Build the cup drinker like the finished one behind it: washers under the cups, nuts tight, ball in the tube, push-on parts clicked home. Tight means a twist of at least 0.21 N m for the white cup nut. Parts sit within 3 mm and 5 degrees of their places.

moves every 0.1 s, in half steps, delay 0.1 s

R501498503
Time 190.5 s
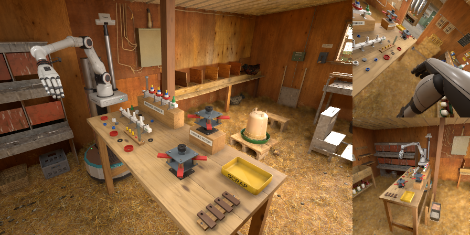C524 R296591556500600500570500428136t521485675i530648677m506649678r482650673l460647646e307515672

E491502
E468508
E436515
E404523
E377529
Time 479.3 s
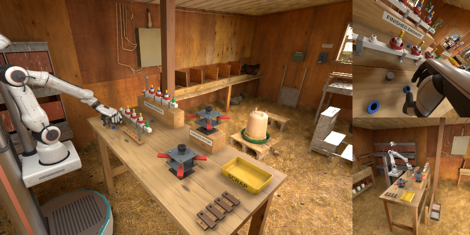C524 R381659564505600500600495508021t523536654i524596657m508562605r486557594l470555584e300545478

hold
hold
hold
R500500500
R502500501
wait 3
R500514503t501503500i500499500
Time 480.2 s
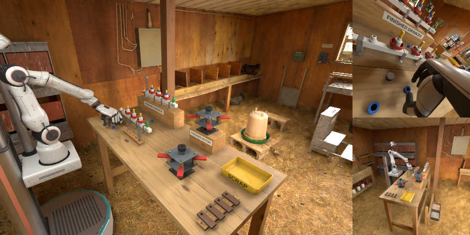C524 R381659564505600500600495508021t523536654i524596657m508562605r486557594l470555584e300545479

R501526506t501506499i500496499m500500499r500500499l500500499
R500526503t501504500i500498500m501500500r500501500l500500501
R501518498i500498499l501500500
R500510497t500506498i501493497m500500497r500501497l501501498
Rt501511496i502488495m500499495r500500496l501501496
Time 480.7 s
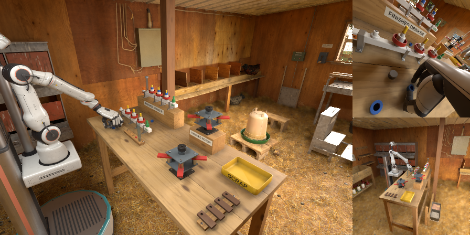C524 R381664565504600500600496508015t524541654i524594656m509561605r486557594l470555585e303545482

Rt500498501i500501501m500500501r500499501l500500501
Rt500500501i500499501m500501501r500500501l500500501
Rt500506498i501493498m500501497r500501497l500501497
Rt501513495i502487495m500500495r500500496l501501496
Rt501512496i502489496m500500495r500500496l501501496
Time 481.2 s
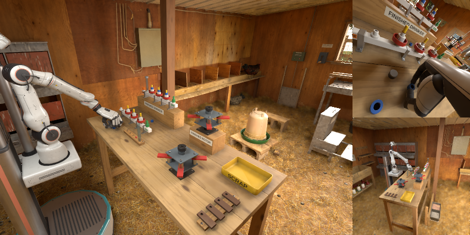C524 R381665565505600500600495508006t525547653i525586654m509562600r486558590l470557581e303545483

Rt502513496i502489496m500500496r499500496l501501497
Ri502488496m500500496r499501496l500501497
Rt501513495i502487495m500500496r500501496l500501497
Rm500500496r500501496l500501497
Rt501514494m500501496r500501496l500501497
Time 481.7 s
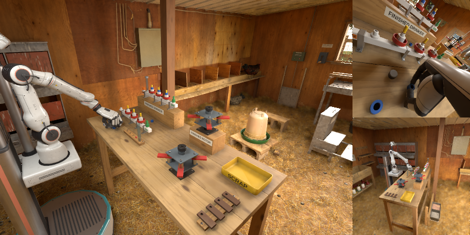C524 R381664565505600500600495508005t525547654i525586655m509562594r486558584l470558576e303545482

hold
Rm500502498r499502498l500501498
hold
hold
R501482498
R503462500
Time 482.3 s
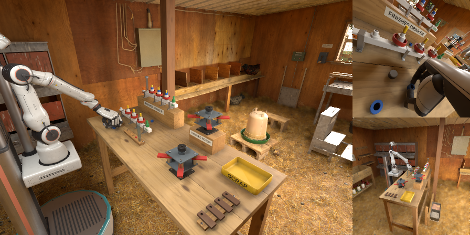C524 R381664565505600500600496508006t524548654i525586656m509564589r485560580l469560572e303545482

R511440505500496500500
R520424509500490500500
R538414515500482500500
R554410521500476500500
R565416526500470500500
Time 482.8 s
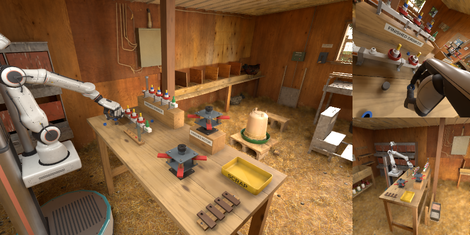C524 R387645567505600501598495518006t524548654i525586656m509564589r485560580l469560572e298546477

R571426528500468500500
R575434528501466498500
R575442528501464498500
R575450528501464498500
R572462526503468500500
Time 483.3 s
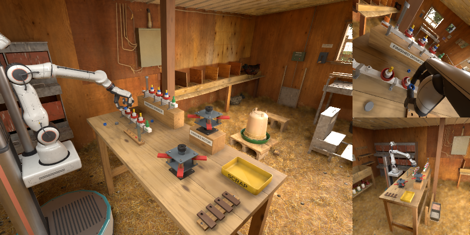C524 R407626575503600501588496548006t524548654i525586656m509564589r485560580l469560572e301544485

R557476520503476500500
R537490514501484498500
R519502508502490497500
R509508501
R501504498503498500500
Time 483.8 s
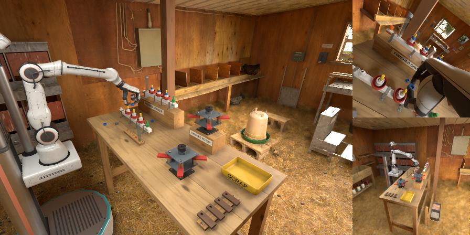C524 R419623580503600502578496563006t524548654i525586656m509564589r485560580l469560572e311544494

hold
R498500499
hold
hold
hold
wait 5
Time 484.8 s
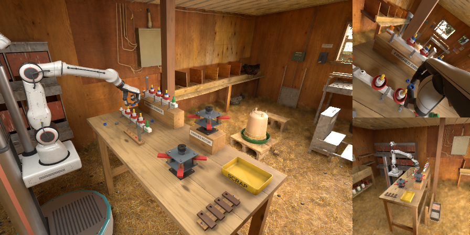C524 R419623580504600503577495563006t524548654i525586656m509564589r485560580l469560572e311544494

R501516498
R502534497
R502544497
R501540498
R500534497
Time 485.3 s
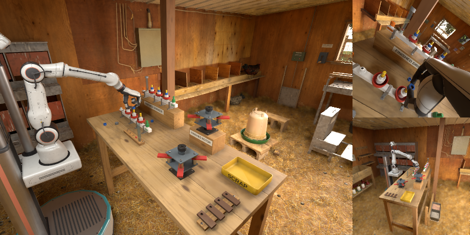C524 R419629580503600503577495563006t524548654i525586656m509564589r485560580l469560572e312544495

R498522499501500498500
R495514497506500492500
R493510493510500485500
R493508493
R498506496
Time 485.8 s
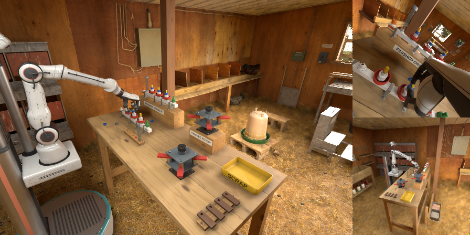C524 R419636580510599508577488563006t524548654i525587656m509564589r485560580l469560572e311544493

R501506498500500500500
R503502500
R503502502
R505502503
R503500502498500503500
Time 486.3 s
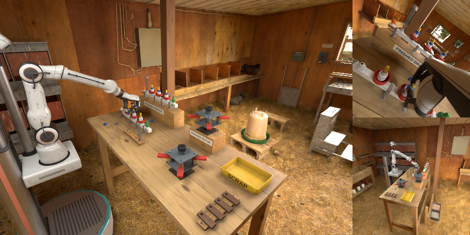C524 R419637580510599508577487563006t524548654i525586656m509564589r485560580l469560572e311544494

R502502501494500508500
R503504500493500510500
R501502498494500508500
R500500497
hold
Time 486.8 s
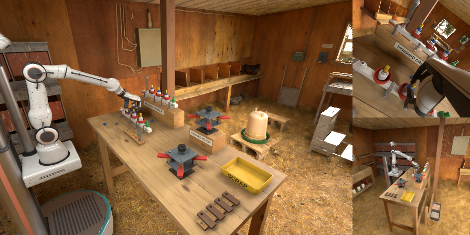C524 R419638580504600503577495563006t524547654i525586656m509564589r485560580l469560572e314544496

hold
hold
R498500499t504522489i504480489m500500501l501499501
R498504499t505530483i506472482
R500512497t505531483m500499500l501500500
R500518497t504533482i506470482m500500499r500501499
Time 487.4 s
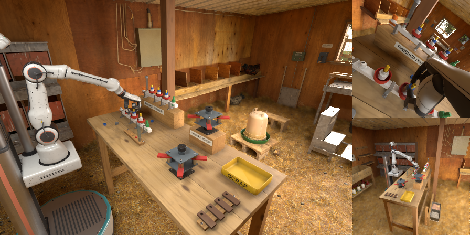C524 R419638580504600503577495563006t525547654i525586656m509564590r485560580l469559573e314544496

R498526499
R498534499
R498538499
R500540500
R498542499
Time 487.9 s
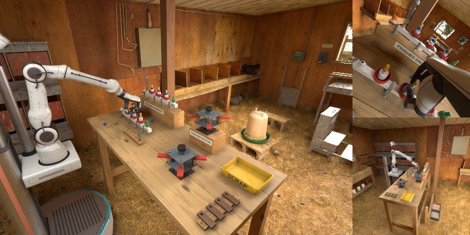C524 R420639580505600504577493563006t525547654i526586655m509564589r486561580l469560572e314544496

hold
hold
R498522499t504529486i505473485
R498506499t503526488i504476487
R498498499t503524489i504478489
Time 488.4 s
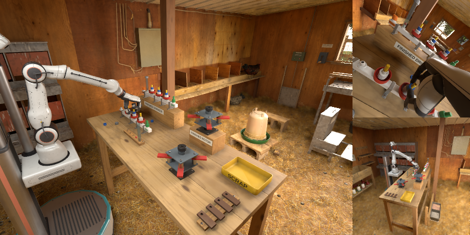C524 R419639580505600504577494563006t524547654i526586655m509564589r486561580l469560572e314544496

R500492497t503523489i504479489
R500490497t503521490i504480490
Ri504480490
Rt503520490i504481490
R498494499500500500500
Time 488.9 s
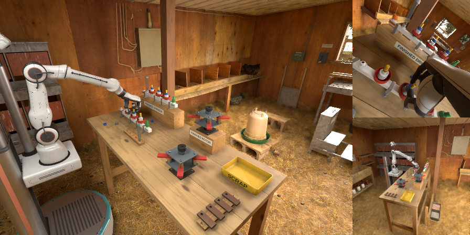C524 R419638580504600503577495563006t525548655i527586657m509564589r486561580l469560572e314544496

Rt501515493i501486492
R498496499t500505498i500495498
R498498499t500499500i500501500
Rt501499500
Rt501498500i501502500
Rt500498500i500502500
Rt500495499i499504499m500499502r500499502l500499502
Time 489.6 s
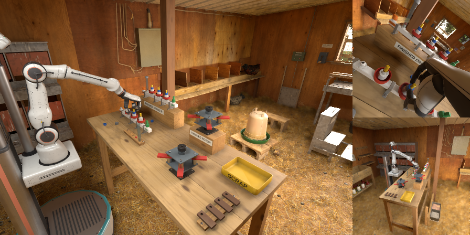C524 R419638580504600503577495563009t525545655i527588657m509564589r486561580l469560572e314544496

Rt500496499m500499508r500500505l499500504
Rt500498500i499502500m500497510r500498505l500498505
R498496499i499500500m500499510r500496506l502497508
R498472499i499500500m500500507r500497506l502497505
R501446498500502500500t500498500i499502500m500501505r500498505l501498504
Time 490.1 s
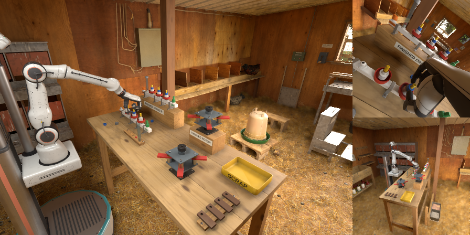C524 R419637580503600503577496563014t525542655i525591657m509561601r486557587l469556580e314544496

R509438501500510500500t499495500i499505500r500500503l500500503
R515450506502520501500r500500503
R528468512503532502500
R537484516505544503500m499500501r500501502l501500501
R545496519506552502500
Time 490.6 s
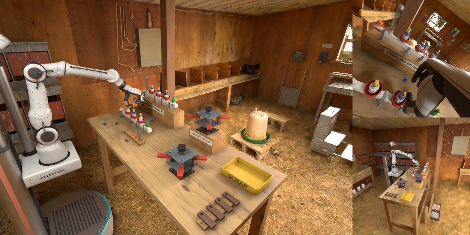C524 R424625582503600505588496547021t524537655i524596657m509562605r486556593l469556584e314544496

R545504519506554502500
R545512519507556500500
R547520521506558499500
R546530522507558497500
R547540521507558497500
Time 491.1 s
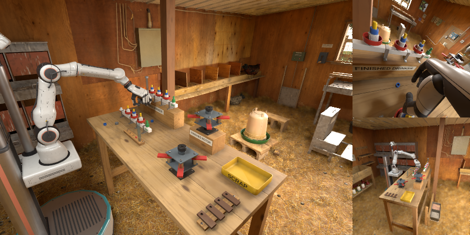C524 R435627587504599509600496500022t524536655i524597657m508562605r486557594l470556585e325547507

R545556519507558497500
R544574521505556496500
R536588518503546495500
R525596513502536497500
R514582505502520497500
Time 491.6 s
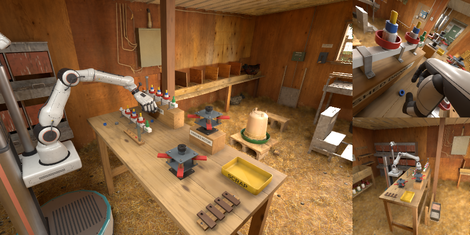C524 R449647593512599512585496447022t524536655i524597657m508562605r486557594l470556585e340557525

R506556502501508498500
R501530498
R498518499
hold
R500502497
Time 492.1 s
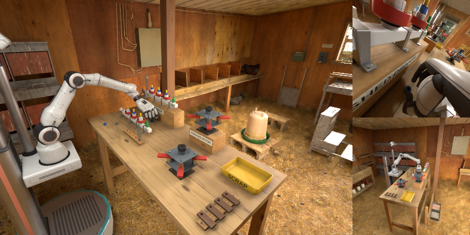C524 R450658594514598511581495442022t524536655i524597657m508562605r486557594l470556585e345563531

R500498497
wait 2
R503512500t501505500i501495500
R507524500t500505499i500496499m500500499r500500499l500500499
R506526499t500502500i500498500m501500500r500500501l500499500
R501516498t500501499i500497499r500500499
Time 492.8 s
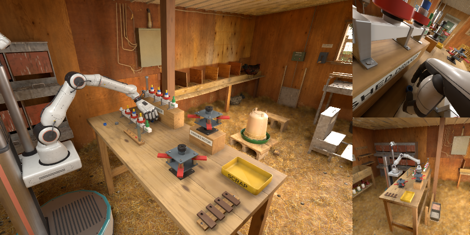C524 R451661594513598511581496442018t524539655i525594657m508562605r486557594l470556585e346564532

R498508499t500506497i501492497m500500496r500500497l500500497
R498502499t500498500i500499500m499500500r500500501l500501500
Rt501503499i501496499m500500499r500500499l501501499
Rt501499502i500500502m500500503r500500502l501500502
Rt500504501i500497501
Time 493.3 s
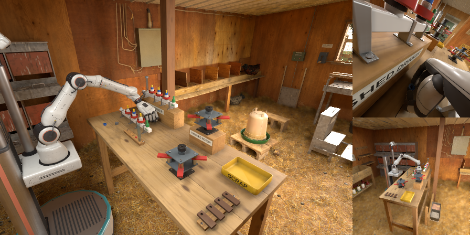C524 R451665595514598511581495442012t524542654i525589655m509562604r486557593l470556584e347565533

Rt500504501i500497501
Rt499505500i500495500
Rt500501499i500497499
Rt501507497i501493496m500500496r500501496l500500497
Rt502512494i503488493m500499495r500500496
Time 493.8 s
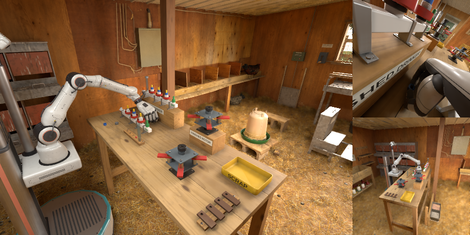C524 R451664595514598511581495442007t524545655i525587657m509561605r486557594l470556585e347565533

Rt502514494i503487493m500500495r500500496l501500496
Rt502514494i502486494m500500495r500500496l501501496
Rm500500496r500500496
Rm500500496r500501496l501501497
Rm500500496r500501496l500501497
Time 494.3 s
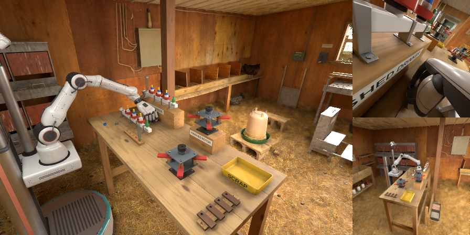C524 R451665595514598511581495442006t524546654i525585656m509561597r486557587l470557579e347565533

Rm500500496r500501496l500501497
R500494497m500500496r499501496l500501497
R500482497
R497464493500496500500t502515494m500502498r499501497l500501498
R491446481500482500500
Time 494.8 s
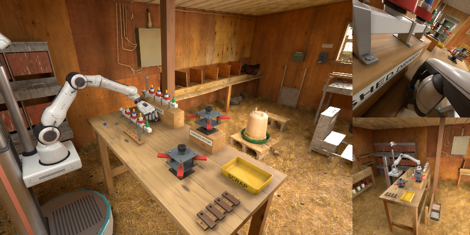C524 R451663594514598511581495442006t525546654i525585656m509561591r486559582l470558574e346564532

R485432465500468500500m500502498r500502498l500501498
R482426453502454501500
R479430446502448501500
R481438447501448498500
R480446452500452500500
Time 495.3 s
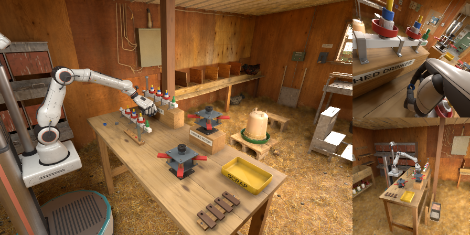C524 R447646586509598515596496472007t525546655i525585656m509564589r486560579l469560572e335552515

R481454457502456501500
R485460462502462501500
R486462464502464501500
R487466466502466501500
R487468466500466500500
